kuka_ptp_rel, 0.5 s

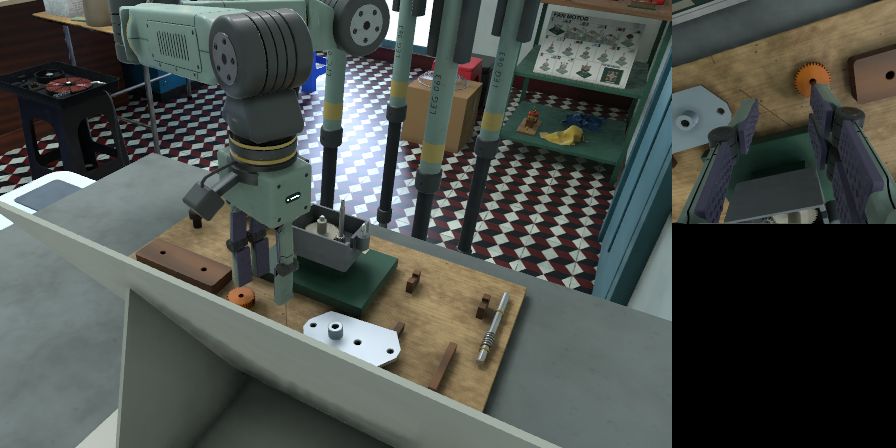R joints 13 93 -80 94 -86 99 82, 669 301 55, 0 0 -100, -1 -100 0, 42. Torso joints 618. Camera 967 666 437, -62 -56 -55, -69 72 5

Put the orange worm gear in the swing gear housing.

PTP_REL {A1 0.35, A2 0.31, A3 -0.10, A4 -0.29, A5 0.31, A6 -0.06, A7 7.02}
